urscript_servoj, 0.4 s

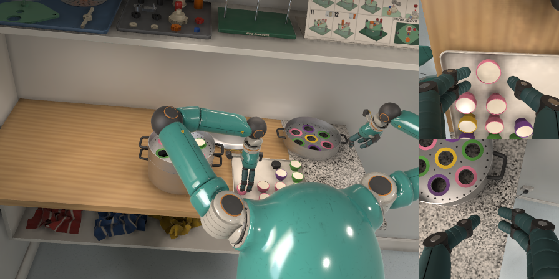R joints 130 120 -98 121 -88 69 -60, 463 -441 110, 41 -2 -91, 0 -100 2, 26, tips 0 -22 146, 12 21 147, -12 21 147. L joints 130 53 -88 121 -75 77 77, 384 43 57, 0 0 -100, 96 -28 0, 54, tips 0 36 145, 12 -35 146, -12 -35 147. Torso joints 388. Base. Camera -638 556 1097, 75 -26 -61, -26 -96 10
servoj([2.2648, 2.0898, -1.7189, 2.1193, -1.5441, 1.1969, -1.0490]) # right
rq_move(203) # right
set_thumb([0.000, -0.022, 0.146]) # right
set_index([0.012, 0.021, 0.147]) # right
set_middle([-0.012, 0.021, 0.147]) # right
servoj([2.2687, 0.9205, -1.5415, 2.1093, -1.3051, 1.3463, 1.3489]) # left
rq_move(146) # left
set_thumb([0.000, 0.036, 0.145]) # left
set_index([0.012, -0.035, 0.146]) # left
set_middle([-0.012, -0.035, 0.147]) # left
set_torso([0.388])
set_base([0.000, 0.000, 0.0000])

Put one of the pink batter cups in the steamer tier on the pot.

servoj([2.2513, 0.9196, -1.5506, 2.1130, -1.3271, 1.3359, 1.3506]) # left
rq_move(145) # left
set_index([0.012, -0.035, 0.147]) # left
set_middle([-0.012, -0.036, 0.147]) # left
